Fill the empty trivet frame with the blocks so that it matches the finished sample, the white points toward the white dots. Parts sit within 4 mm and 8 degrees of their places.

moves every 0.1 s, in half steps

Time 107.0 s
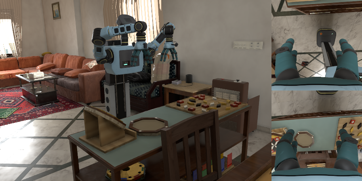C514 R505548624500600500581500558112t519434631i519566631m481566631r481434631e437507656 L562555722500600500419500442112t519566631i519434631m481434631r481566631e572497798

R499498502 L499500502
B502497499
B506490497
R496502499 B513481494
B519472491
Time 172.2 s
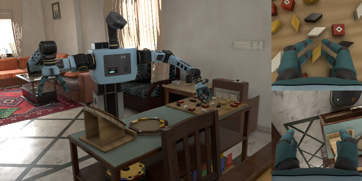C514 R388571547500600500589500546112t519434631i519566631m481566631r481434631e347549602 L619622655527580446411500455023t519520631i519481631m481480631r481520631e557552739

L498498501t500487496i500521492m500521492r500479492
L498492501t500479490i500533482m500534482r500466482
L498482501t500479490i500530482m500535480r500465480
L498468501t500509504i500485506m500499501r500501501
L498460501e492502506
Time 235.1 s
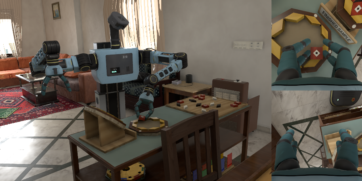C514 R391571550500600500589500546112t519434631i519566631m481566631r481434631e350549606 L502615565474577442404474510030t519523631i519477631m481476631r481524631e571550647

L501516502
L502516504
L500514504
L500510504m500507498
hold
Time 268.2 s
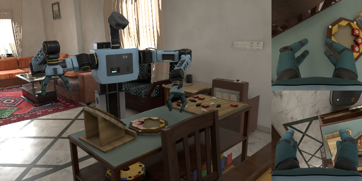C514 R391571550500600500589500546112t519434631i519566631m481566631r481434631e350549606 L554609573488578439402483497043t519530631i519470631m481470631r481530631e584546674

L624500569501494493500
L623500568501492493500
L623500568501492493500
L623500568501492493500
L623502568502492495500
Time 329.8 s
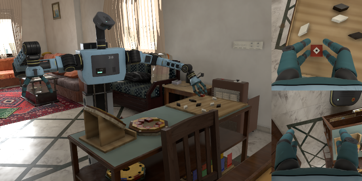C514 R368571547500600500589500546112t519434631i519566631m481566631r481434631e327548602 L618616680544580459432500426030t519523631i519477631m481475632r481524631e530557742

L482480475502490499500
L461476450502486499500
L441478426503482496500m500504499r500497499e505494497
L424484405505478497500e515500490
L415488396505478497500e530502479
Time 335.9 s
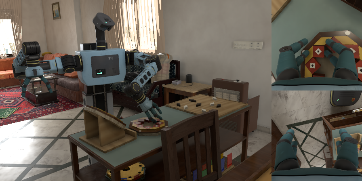C514 R368571546500600500589500546112t519434631i519566631m481566631r481434631e327549601 L524618567562577512491523403044t519530631i519470631m481471631r481530631e524551625

L501496502
L500494500
L500478500
L504464503498502501500
L519458511498514501500
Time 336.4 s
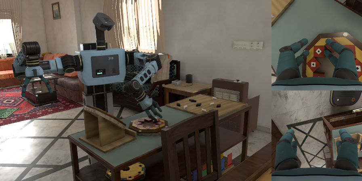C514 R368571546500600500589500546112t519434631i519566631m481566631r481434631e327549601 L524614567562578511490522403044t519530631i519470631m481471631r481530631e524549625

L534462521498528501500
L555472532496538502500
L567482539495542503500
L576490544495544503500
L579494545495544503500
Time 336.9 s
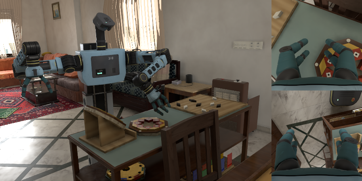C514 R368571546500600500589500546112t519434631i519566631m481566631r481434631e327549601 L537609573561578490462518409044t519530631i519470631m481471631r481530631e541542637

L581498545495544503500
L582498547495544503500
L583498549495546504500
L583498549495546504500
L583500549495546504500
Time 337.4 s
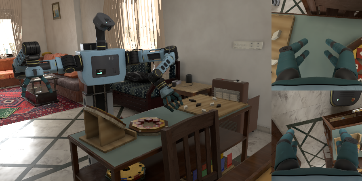C514 R368571546500600500589500546112t519434631i519566631m481566631r481434631e327550601 L553609581553579469435514425044t519530631i519470631m481470631r481530631e557539662

L583500549495544504500
L583500549495544504500
L585500548496544506500
L585500548496546506500
L584500546496546506500
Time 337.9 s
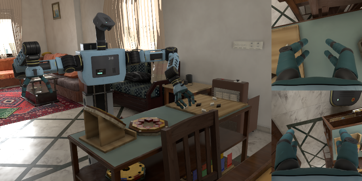C514 R368571547500600500589500546112t519434631i519566631m481566631r481434631e327549601 L571609591535580452413509451044t519530631i519470631m481470631r481530631e562543690

L582500547496546506500
L581500545496546506500
L581500544496546506500
L579502545496546506500
L575504542498546505500
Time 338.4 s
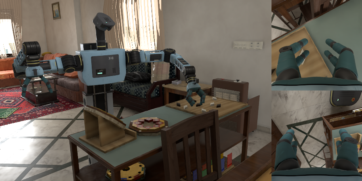C514 R368571547500600500589500546112t519434631i519566631m481566631r481434631e327549601 L590610601510580441401503487044t519530631i519470631m481470631r481530631e560546703

L572506539498546505500
L560514533500544504500
L549520528499542503500
L531526519498532501500
L516528510498522501500
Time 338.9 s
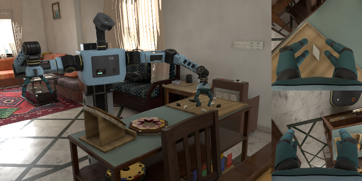C514 R368571546500600500589500546112t519434631i519566631m481566631r481434631e327549601 L601614607489580441401499517044t519530631i519470631m481470631r481530631e561547698

L506520504
hold
hold
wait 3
L496500502
hold
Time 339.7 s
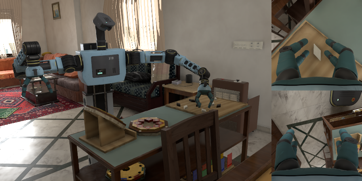C514 R368571547500600500589500546112t519434631i519566631m481566631r481434631e327549601 L602616608487580441402499520044t519530631i519470631m481470631r481530631e561548695

hold
L496498502
hold
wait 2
L497502499499504498500t500495500i500505500m500505500r500495500
L496506497499506498500
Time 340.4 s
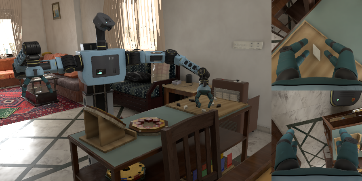C514 R368571547500600500589500546112t519434631i519566631m481566631r481434631e327549601 L601617607487580441402500521043t519529631i519470631m481471631r481529631e561548696

L497516499t500499500i500501500m500501500r500499500
L498524501t500492498i500514497m500513497r500487497
L500526500t500499500i500502500m500501500r500499500
L498522501t500491498i500514497m500513497r500487497
L498514501t500502501i500496501m500496501r500504501
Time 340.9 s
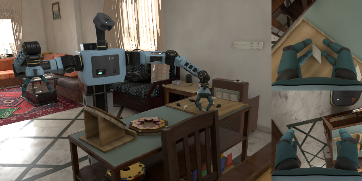C514 R368571546500600500589500546112t519434631i519566631m481566631r481434631e327549601 L601622607486580441403500523023t519521630i519482630m481481630r481519630e561550693

L499506503
Lm500493502r500507502
Lm500496501r500504501
Lr500501500
Lt500495500i500505500m500505500r500495500
Li500505500
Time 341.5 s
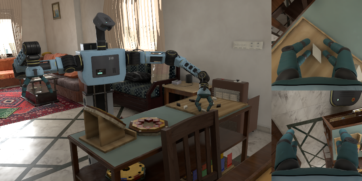C514 R368571547500600500589500546112t519434631i519566631m481566631r481434631e327549601 L601622607486580441403500523031t519524631i519476631m481475631r481524631e561550693

Lt500495500m500505500
L498498501t500499500i500501500r500499500
Lt500492497i500512496m500512496r500488496
Lt500499500i500501500m500502500r500499500
L498496501t500493498i500511496m500512496r500488496
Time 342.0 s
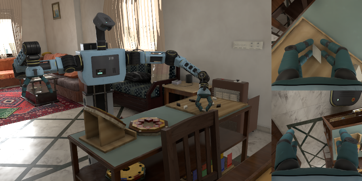C514 R368571547500600500589500546112t519434631i519566631m481566631r481434631e327549601 L601622607486580441403500523014t519515630i519486629m481482631r481519631e561550693

L498490501t500503502i500496502m500500501r500499501
L499482503
L499468503t500504501
L499460503r500498500
L498468501m500502499
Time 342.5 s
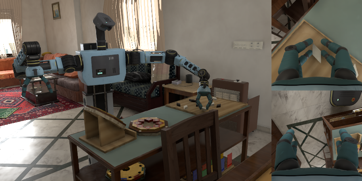C514 R368571547500600500589500546112t519434631i519566631m481566631r481434631e327549601 L601618607487580441403500523020t519518631i519482631m481480632r481519632e561549695

hold
Lr500497499
Lm500502499
Lm500503499
hold
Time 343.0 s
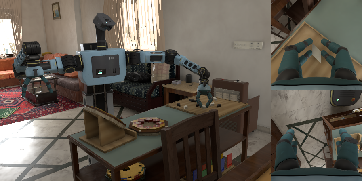C514 R368571546500600500589500546112t519434631i519566631m481566631r481434631e327549601 L601616607486580441403500523020t519518631i519482631m481481631r481519631e561548695

Re499490503 L496496502r500497499e500488496
L488488497500498500500
L475480490500494500500
L447476477501486502500m500504499
L419476465499480503500
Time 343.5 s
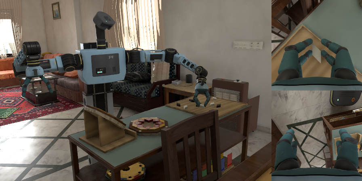C514 R368571547500600500589500546112t519434631i519566631m481566631r481434631e326548602 L595613604489580441402499517020t519518631i519482631m481481631r481519631e561546697

L396480454500476504500r500497499
L385486449500474504500
L379490445498474505500m500504499
L377490441498472505500r500496499
L377490441499472507500m500505499
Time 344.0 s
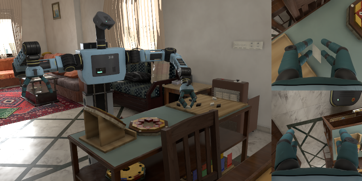C514 R368571546500600500589500546112t519434631i519566631m481566631r481434631e327548602 L570611592499580440400497497020t519518631i519482631m481481631r481519631e561545699

L377492441499472507500e506480444
L378494443498470505500r500496498
L379494442496468506500m500505498
L379494442496468506500
L379494440496468506500
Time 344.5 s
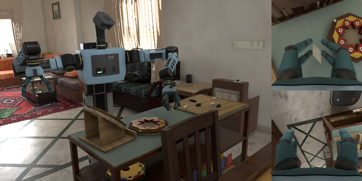C514 R368571546500600500589500546112t519434631i519566631m481566631r481434631e327548602 L544610579510580441404493475020t519518631i519482631m481482631r481519631e562541684

L379494440496466506500r500495499
L380494439496464506500e468498367
L380496439496464506500
L380498439496464506500r500494499
L384506442496464506500
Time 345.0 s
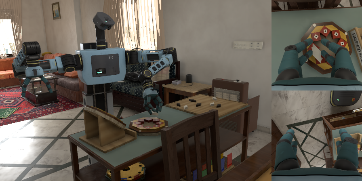C514 R368571546500600500589500546112t519434631i519566631m481566631r481434631e327549602 L518609565522579443414488450020t519518631i519482631m481482631r481519631e555542655

L395514448497466504500
L426526465496474502500m500505499
L456534481498484501500
L482528495498492501500r500494498
hold
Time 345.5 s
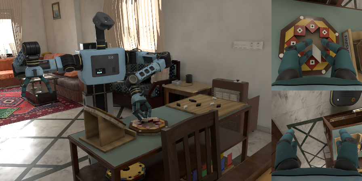C514 R368571546500600500589500546112t519434631i519566631m481566631r481434631e327549602 L505615559530579447423487437020t519518631i519482631m481481631r481519631e543547638

hold
hold
hold
hold
Lm500506499
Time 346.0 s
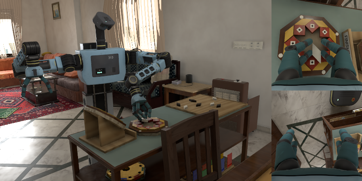C514 R368571546500600500589500546112t519434631i519566631m481566631r481434631e327549602 L505615559530579446423486437020t519518631i519482631m481481631r481518631e542547638

L504498503
hold
hold
hold
L502502504500498500500m500507498
L504506503
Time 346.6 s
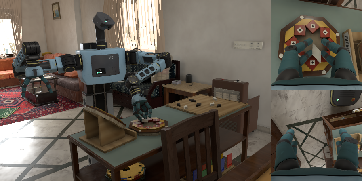C514 R368571546500600500589500546112t519434631i519566631m481566631r481434631e327549602 L505615559530579447423486437020t519518631i519482631m481481632r481518631e543547638

L502508504498498501500
L502510504r500494499
L502510504m500507497
L501508502
L501506502
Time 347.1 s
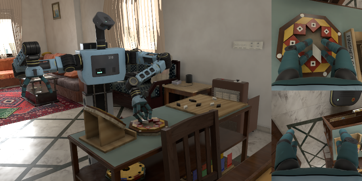C514 R368571546500600500589500546112t519434631i519566631m481566631r481434631e327549602 L506617559530579446424486437020t519518631i519482631m481482631r481519632e542549638

Lr500493498
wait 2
Lt500507500i500493500m500499498r500501498
L499500503503500501500m500498498r500502498
Lm500497499r500503498
Lt500502500m500497500r500503499
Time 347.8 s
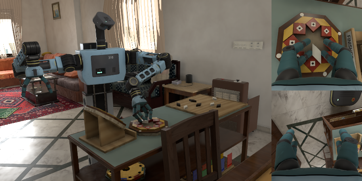C514 R368571546500600500589500546112t519434631i519566631m481566631r481434631e327549602 L506618559530579447424486437031t519524631i519477631m481480630r481520630e542549638

L497498499m500496501r500504500
L495498498r500503501
L494498496m500497501
L494496496r500502501
Lr500501501
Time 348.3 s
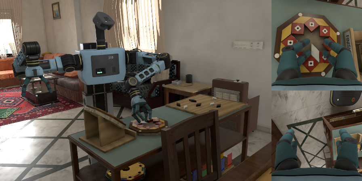C514 R368571546500600500589500546112t519434631i519566631m481566631r481434631e327549602 L504617558530579447424486437034t519525631i519475631m481476631r481524630e541549637

hold
L502496504
L503492505
L503478505e504484503
L508464507500498500500e504478503
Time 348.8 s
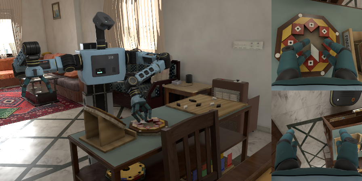C514 R368571546500600500589500546112t519434631i519566631m481566631r481434631e327549602 L504616558530580447424486437034t519525631i519475631m481475631r481525631e542548637

L532458520500488500500e518476516
L561464540502476499500e528476531
L588474555501466497500
L602484566503462496500
L609492572503462496500
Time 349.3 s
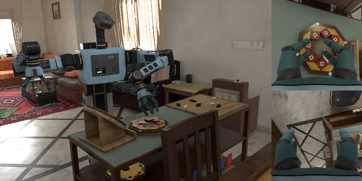C514 R368571546500600500589500546112t519434631i519566631m481566631r481434631e326548602 L518609566539579453436487425034t519525631i519475631m481475631r481525631e548543645

L611496576504462498500
L612500577504462498500
L610500578504462498500
L610500578505464497500
L610500578505464497500e527498571
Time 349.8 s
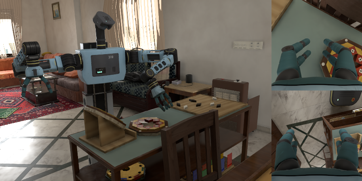C514 R368571546500600500589500546112t519434631i519566631m481566631r481434631e326548602 L542609583551580467458489410034t519525631i519475631m481475631r481525631e557543661

L610502578505464497500e522494569
L611502580504464498500
L609502581504464498500
L608500579504464498500
L608500579505464497500
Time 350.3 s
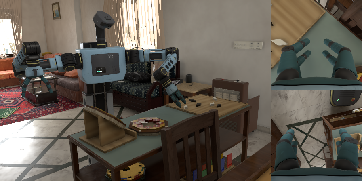C514 R368571546500600500589500546112t519434631i519566631m481566631r481434631e326548602 L566609600558580484484492402034t519525631i519475631m481475631r481525631e561543677

L608500579505466497500
L608500579504466500500
L607500580504466500500
L607500580504466498500
L608500579504466498500
